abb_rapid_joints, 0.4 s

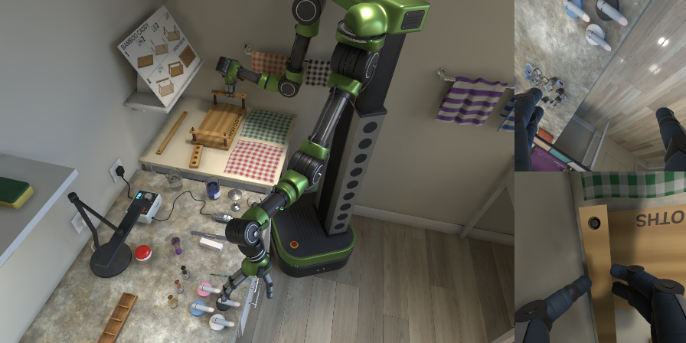R joints 32 2 99 -45 -95 -101, 375 -508 116, -5 -8 -100, 46 88 -9, 21, tips 0 -18 145, 12 19 146, -12 19 146. L joints 41 34 68 -28 -104 -40, 532 686 200, 33 34 -88, -94 6 -33, 126, tips 0 75 145, 12 -74 147, -12 -74 147. Torso joints 732. Base. Camera 603 1122 1219, -15 -67 -73, -98 22 0
T_ROB_R: MoveAbsJ [31.7,2.0,99.4,-45.3,-95.1,-101.3], vmax, fine, tool0;
T_ROB_R: g_MoveTo 20.6;
T_ROB_R: Set_thumb [0.0,-18.4,144.7];
T_ROB_R: Set_index [11.5,19.2,146.2];
T_ROB_R: Set_middle [-11.5,19.4,146.1];
T_ROB_L: MoveAbsJ [41.0,34.2,68.1,-28.2,-104.4,-40.5], vmax, fine, tool0;
T_ROB_L: g_MoveTo 126.1;
T_ROB_L: Set_thumb [0.0,75.2,145.4];
T_ROB_L: Set_index [11.5,-74.1,146.5];
T_ROB_L: Set_middle [-11.5,-74.1,146.5];
Set_torso [732.4];
Set_base [0.0,0.0,0.0];

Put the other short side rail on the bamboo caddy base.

T_ROB_R: MoveAbsJ [31.7,1.9,97.6,-45.1,-93.7,-99.8], vmax, fine, tool0;
T_ROB_R: g_MoveTo 5.8;
T_ROB_R: Set_thumb [0.0,-5.2,140.5];
T_ROB_R: Set_index [11.5,6.1,141.4];
T_ROB_R: Set_middle [-11.5,6.5,141.4];
Set_base [-0.1,-0.1,0.0];
